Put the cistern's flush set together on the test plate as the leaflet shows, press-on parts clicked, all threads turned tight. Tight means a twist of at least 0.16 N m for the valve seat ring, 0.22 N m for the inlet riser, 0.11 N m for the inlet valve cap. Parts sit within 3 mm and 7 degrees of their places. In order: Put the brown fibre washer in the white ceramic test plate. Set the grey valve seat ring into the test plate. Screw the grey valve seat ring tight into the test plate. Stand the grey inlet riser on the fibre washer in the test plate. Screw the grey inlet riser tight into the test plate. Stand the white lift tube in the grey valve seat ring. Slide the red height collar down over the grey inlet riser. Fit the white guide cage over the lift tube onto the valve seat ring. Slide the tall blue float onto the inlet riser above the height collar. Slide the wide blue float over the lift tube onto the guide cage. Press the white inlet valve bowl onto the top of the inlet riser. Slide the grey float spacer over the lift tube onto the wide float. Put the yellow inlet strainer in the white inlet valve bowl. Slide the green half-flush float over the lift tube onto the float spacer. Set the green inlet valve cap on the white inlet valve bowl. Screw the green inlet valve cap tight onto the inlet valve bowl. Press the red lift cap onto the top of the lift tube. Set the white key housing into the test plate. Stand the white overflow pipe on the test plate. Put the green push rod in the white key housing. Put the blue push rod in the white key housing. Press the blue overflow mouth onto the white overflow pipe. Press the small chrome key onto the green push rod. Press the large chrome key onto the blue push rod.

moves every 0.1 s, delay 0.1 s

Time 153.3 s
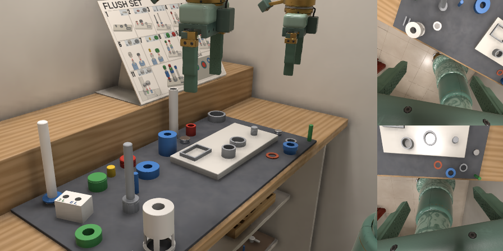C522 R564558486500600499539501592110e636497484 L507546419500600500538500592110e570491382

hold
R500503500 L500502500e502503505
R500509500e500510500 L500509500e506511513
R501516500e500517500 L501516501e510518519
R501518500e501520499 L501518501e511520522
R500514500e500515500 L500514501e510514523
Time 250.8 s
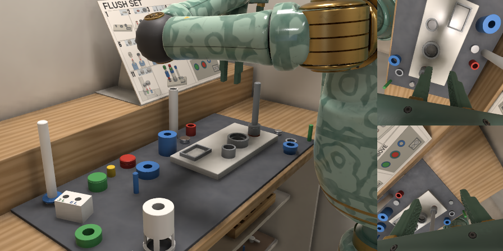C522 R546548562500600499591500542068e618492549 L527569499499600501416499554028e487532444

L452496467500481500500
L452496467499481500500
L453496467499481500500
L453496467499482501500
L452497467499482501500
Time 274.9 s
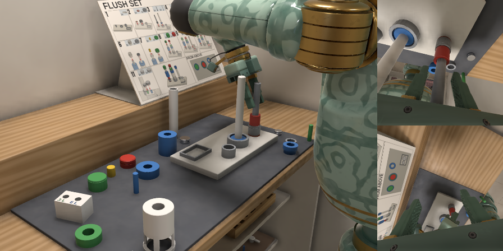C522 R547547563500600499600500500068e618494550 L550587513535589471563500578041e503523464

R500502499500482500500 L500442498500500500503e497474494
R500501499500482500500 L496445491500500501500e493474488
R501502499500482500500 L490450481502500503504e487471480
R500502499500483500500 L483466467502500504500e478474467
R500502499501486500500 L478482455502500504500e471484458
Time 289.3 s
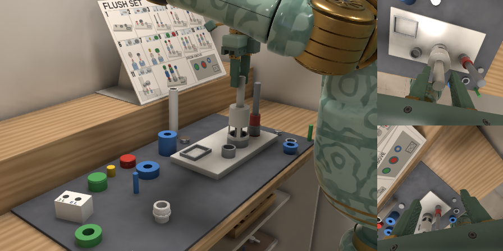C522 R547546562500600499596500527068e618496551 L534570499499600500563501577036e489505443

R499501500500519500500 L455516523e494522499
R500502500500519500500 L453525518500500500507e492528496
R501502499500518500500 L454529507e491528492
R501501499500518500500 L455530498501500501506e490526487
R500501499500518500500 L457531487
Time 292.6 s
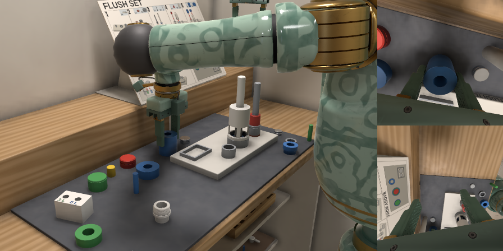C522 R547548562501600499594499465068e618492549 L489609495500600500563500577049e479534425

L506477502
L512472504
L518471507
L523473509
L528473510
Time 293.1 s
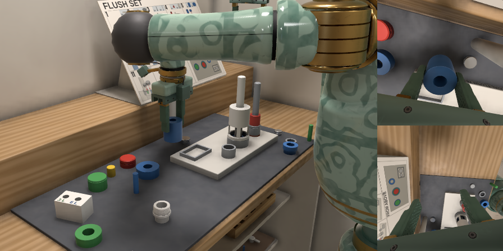C522 R547548562501600499594499465068e618492549 L494598496499600501563500577049e479528426

L533471512
L539469514
L543468516
L545467517
L545466517
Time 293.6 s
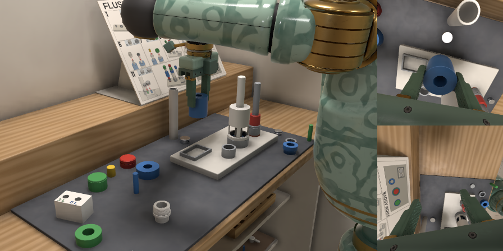C522 R547548562501600499594499465068e618492549 L511583502499600500563501577049e483518436

L545467517
L545467517
L545468517
L545468517
L539475514
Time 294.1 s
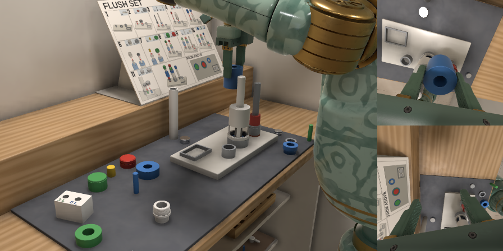C522 R547548562501600499594499465068e618492549 L535567511499600500563501577049e494505451

L526488509
L514498505
hold
hold
hold
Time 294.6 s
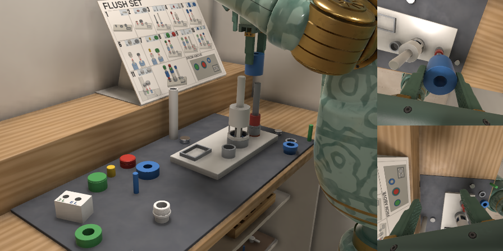C522 R547548562501600499594499465068e618492549 L547561515499600500563501577049e502499458

hold
L504502497
L506506495
L507508494
L507508495
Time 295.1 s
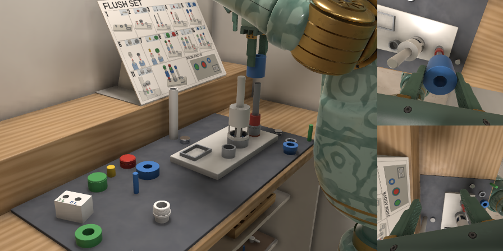C522 R547548562501600499594499465068e618492549 L548562514499600500563501577049e502500458

L504508497
L502508498
L500507499
L500507499
L501512499
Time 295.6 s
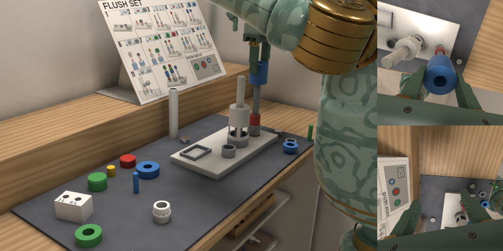C522 R547548562501600499594499465068e618492549 L550567513499600500563501577049e502502459

L501518500
L500523500e497518503
L500526500e497522504
L500528499
R500500499500501500500 L500529499
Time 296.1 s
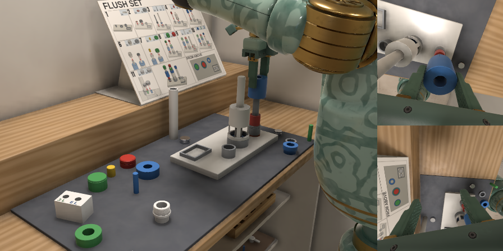C522 R547548562501600499594499465068e618492549 L550578513499600500563501577049e501509460

L500525500500500500500
L501521499
L501514499
L500507500
L500502500
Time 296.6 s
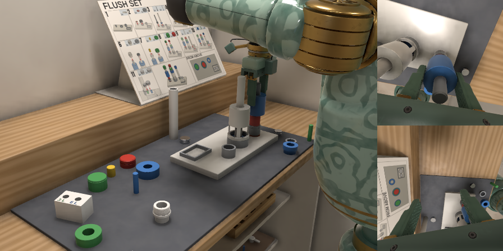C522 R547548562501600499593499464068e618492549 L550588513499600500563501577049e501517462

hold
hold
L500499499500500500511
hold
hold
hold
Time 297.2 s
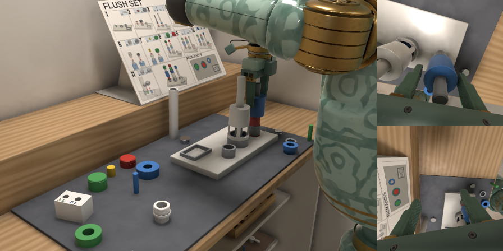C522 R547548562501600499593499464068e618492549 L550589513499600500563501577060e501517462

L501495500
L501486500
L497475499
L489466498
L476471495500500500503
L462488491
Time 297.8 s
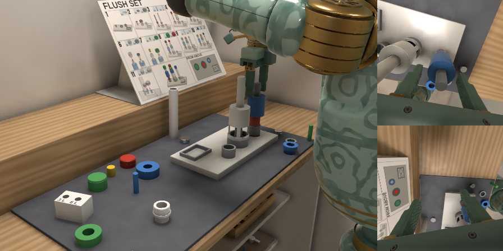C522 R547548562501600499593499464068e618492549 L548580513499600500563501577060e500511460

L452505488
L449513487
L451516485
R501499500 L452517482
L454518479500500500503
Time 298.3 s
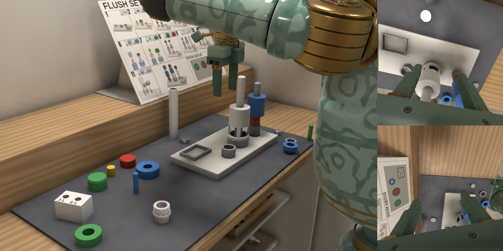C522 R547548562501600499593499464068e618492549 L525581508500600500563500577063e488514445

L456518476e483519466
L458518472
L461518469
L463518466
L466517463
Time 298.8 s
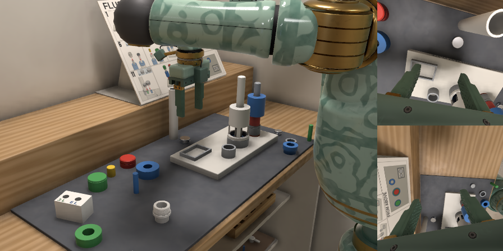C522 R547548562501600499593499464068e618492549 L502590495500600500563500577066e479522427

L468517461500500501503
L470518459
L473518458499500501503
L474518458
L479517465
